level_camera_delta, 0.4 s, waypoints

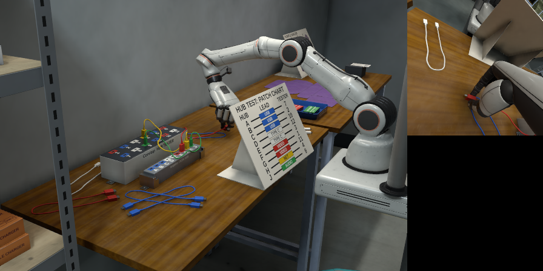R 103 645 1801, -6 100 7, 61 10 -78, 0, tips 19 47 176, 24 74 176, 9 63 90, -14 58 81, -31 58 73. Base. Camera 1560, 0 36 93, 100 -1 0

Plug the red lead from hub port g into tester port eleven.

R497473500499460500500t503516495i503486494m500501499r500502499l501500500 B500500500
